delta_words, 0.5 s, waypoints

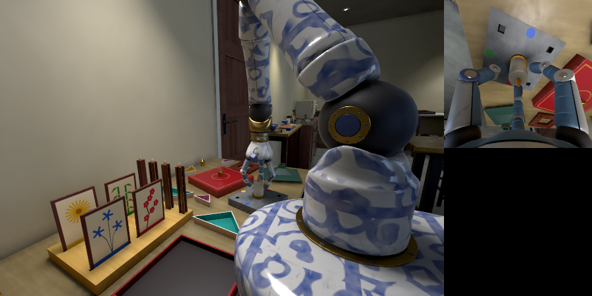R 121 280 653, -1 100 2, -62 -2 78, 47, tips 0 -32 147, 27 16 147, -27 16 147. Base. Camera 364, -1 23 97, 100 3 0

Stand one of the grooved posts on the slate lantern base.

R left 60 up 70 tipleft 1 open 1t500500500i500500500m500500500 B500501500
